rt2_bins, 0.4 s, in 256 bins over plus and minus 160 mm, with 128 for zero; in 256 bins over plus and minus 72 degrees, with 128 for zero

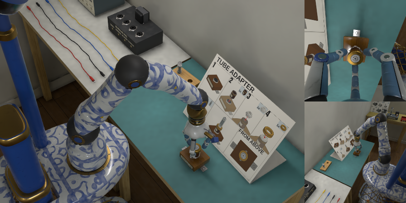R 423 -172 79, 0 -9 -100, -93 37 -4, 46, tips 0 -31 146, 27 16 146, -27 15 146. Base. Camera -247 -885 1423, 37 55 -75, 84 -55 0

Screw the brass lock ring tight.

0 128 128 129 132 129 137 215 128 136 126 119 123 125 137 123 125 128 128 128
